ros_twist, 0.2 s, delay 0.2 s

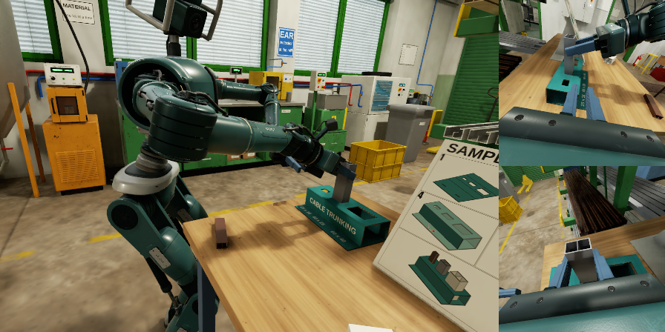R 539 -193 135, 80 36 -48, 44 -90 5, 39. L 441 -86 107, 42 -88 -23, -90 -43 1, 16. Base. Camera 307 -878 371, -3 95 -32, 100 5 4

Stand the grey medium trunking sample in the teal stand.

right_twist: {linear: {x: -0.003, y: -0.005, z: -0.003}, angular: {x: 0.06, y: -0.03, z: 0.01}}
right_gripper: {position: 0.000}
left_twist: {linear: {x: 0.000, y: 0.000, z: 0.000}, angular: {x: 0.00, y: 0.00, z: 0.00}}
left_gripper: {position: 0.016}
cmd_vel: {linear: {x: 0.000, y: 0.000}, angular: {z: 0.00}}
